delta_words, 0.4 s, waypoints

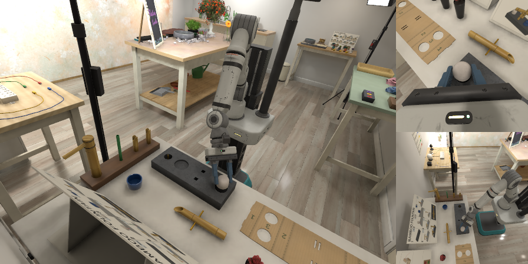R 151 565 526, 15 73 -66, -97 0 -23, 44. Base. Camera 647, 6 56 82, 99 -10 0

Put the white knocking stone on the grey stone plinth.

R down 9 away 2 tipaway 0 close 10 B500500500
